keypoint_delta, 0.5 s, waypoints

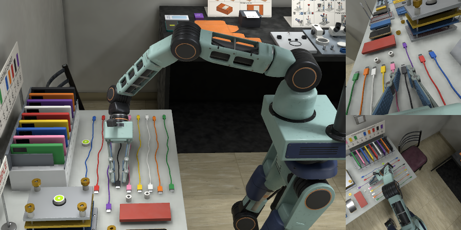R -144 1017 1233, 4 70 -71, -100 0 -6, 23. Base. Camera 1041, 2 53 85, 100 -4 0

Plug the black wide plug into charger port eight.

R499504499490500501510500502 B500500500
